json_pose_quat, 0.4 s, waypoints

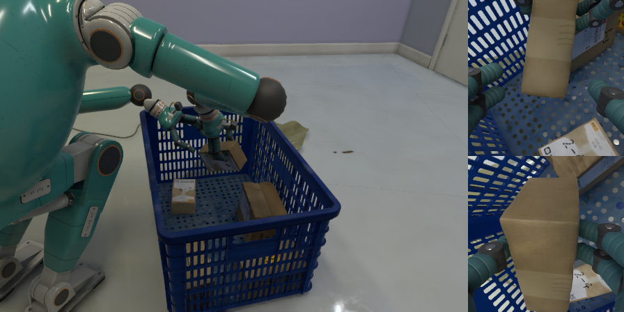R 510 -340 280, 35 -24 -91, -93 1 -36, 51, tips 0 -35 146, 12 33 147, -12 32 147. L 518 -230 282, 16 -81 -57, -97 -1 -25, 76, tips 0 47 146, 12 -46 147, -12 -46 147. Camera -421 -727 882, 79 31 -53, 39 -92 6
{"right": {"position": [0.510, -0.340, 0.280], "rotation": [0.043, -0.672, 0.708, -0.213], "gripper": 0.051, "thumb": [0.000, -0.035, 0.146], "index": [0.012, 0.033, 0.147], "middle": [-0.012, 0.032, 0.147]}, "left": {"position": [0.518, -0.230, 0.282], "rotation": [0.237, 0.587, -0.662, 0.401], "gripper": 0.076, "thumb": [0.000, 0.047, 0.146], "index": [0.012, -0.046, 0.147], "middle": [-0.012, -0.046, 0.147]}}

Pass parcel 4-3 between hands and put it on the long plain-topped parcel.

{"right": {"rotation": [0.044, -0.672, 0.708, -0.212], "gripper": 0.036, "thumb": [0.000, -0.026, 0.144], "index": [0.012, 0.026, 0.145], "middle": [-0.012, 0.026, 0.146]}, "left": {"position": [0.522, -0.272, 0.254], "rotation": [0.246, 0.572, -0.667, 0.409], "gripper": 0.064, "thumb": [0.000, 0.043, 0.146], "index": [0.012, -0.038, 0.147], "middle": [-0.012, -0.038, 0.147]}}
